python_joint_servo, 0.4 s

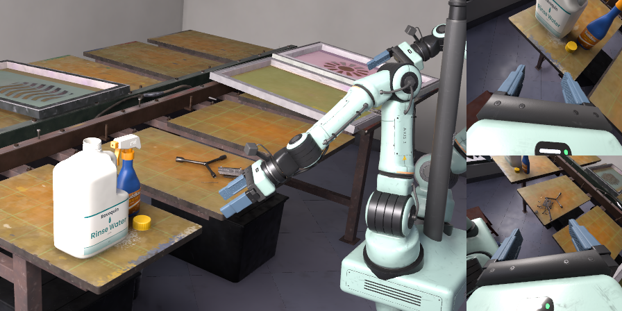R joints 3 -39 -12 109 26 75 87, 215 -247 344, 58 60 -55, 81 -48 34, 94. L joints 94 -35 37 135 85 27 96, 278 452 144, 62 43 -66, 61 -79 6, 74. Torso joints 329. Camera -521 1710 868, 49 -78 -37, -82 -56 8
right.servo_j([0.044, -0.678, -0.214, 1.900, 0.458, 1.310, 1.514])
right.gripper.move(0.094)
left.servo_j([1.637, -0.613, 0.637, 2.362, 1.483, 0.466, 1.683])
left.gripper.move(0.074)
torso.move(0.329)

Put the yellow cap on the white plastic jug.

right.servo_j([0.044, -0.677, -0.215, 1.901, 0.458, 1.309, 1.513])
left.servo_j([1.580, -0.312, 0.852, 2.244, 1.285, 0.107, 1.741])
